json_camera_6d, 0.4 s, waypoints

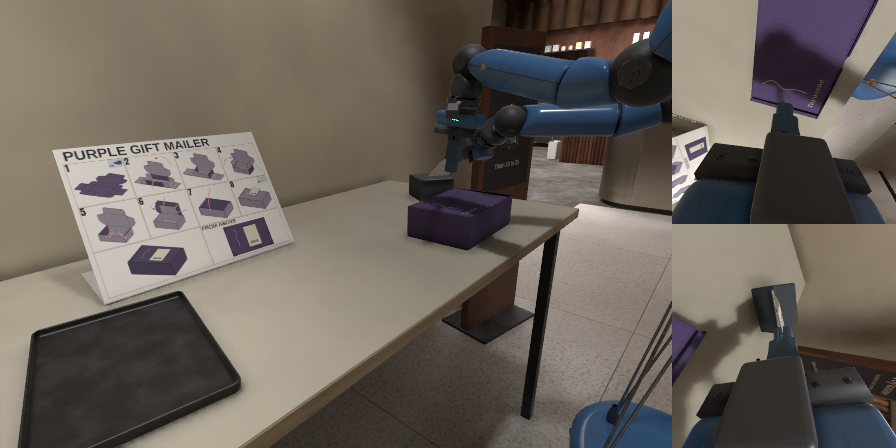R 361 -198 1149, -29 24 93, -16 -97 20, 0. L 270 -135 903, -7 92 38, 76 30 -58, 0. Base. Camera 335, -3 -95 -31
{"right": {"position": [0.361, -0.198, 1.149], "rotation": [-0.945, 0.090, -0.315, -0.158, -0.967, 0.198], "gripper": 0.000}, "left": {"position": [0.270, -0.135, 0.903], "rotation": [0.648, -0.248, 0.720, 0.759, 0.296, -0.580], "gripper": 0.000}, "base": [0.000, 0.000, 0.000]}

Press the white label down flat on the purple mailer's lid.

{"right": {"position": [0.362, -0.173, 1.058], "rotation": [-0.854, 0.162, -0.494, -0.250, -0.961, 0.117], "gripper": 0.000}, "left": {"position": [0.273, -0.160, 0.926], "rotation": [0.660, -0.248, 0.709, 0.746, 0.332, -0.578], "gripper": 0.000}, "base": [0.000, 0.000, 0.000]}
